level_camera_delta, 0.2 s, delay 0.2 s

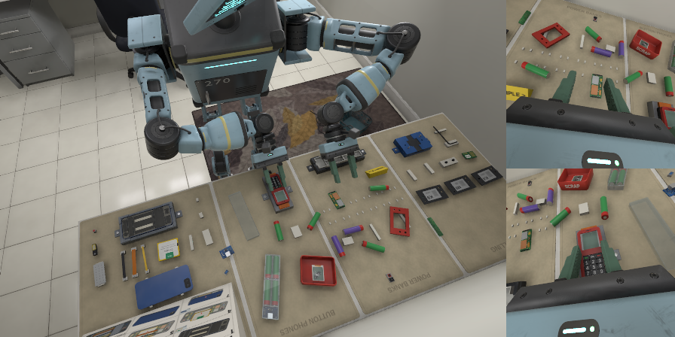R 57 815 432, 26 58 -77, -95 0 -32, 35. L 276 780 441, 25 58 -78, -95 0 -30, 50. Camera 869, -3 85 52, 100 3 0

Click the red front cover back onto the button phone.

R500502500500500500500 L500500500
